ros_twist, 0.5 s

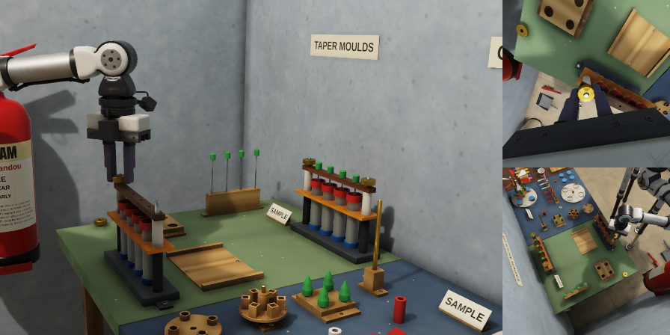R 615 2 971, 0 0 -100, 17 -99 0, 27. Base. Camera -181 -710 1237, 86 46 -23, 48 -88 3

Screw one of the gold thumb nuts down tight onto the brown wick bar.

twist: {linear: {x: -0.001, y: 0.001, z: 0.000}, angular: {x: 0.01, y: 0.00, z: -1.69}}
gripper: {position: 0.038}
cmd_vel: {linear: {x: 0.000, y: 0.000}, angular: {z: 0.000}}
